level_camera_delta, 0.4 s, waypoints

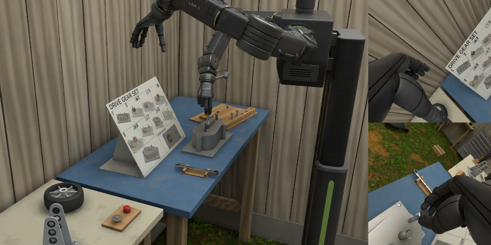R 113 606 1668, 1 100 1, -12 1 -99, 7, tips 13 29 104, 19 48 105, 5 48 106, -8 35 47, -18 35 43. L -94 278 1338, 0 100 0, 79 0 -61, 81, tips 13 10 103, 18 -89 104, 3 -90 105, -11 -90 102, -24 -88 86. Base. Camera 782, 1 37 93, 100 -2 0

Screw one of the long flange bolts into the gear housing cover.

R467530467499510501493t500511496i499496498m500493496r500499500l500500500 L500500499 B500500500
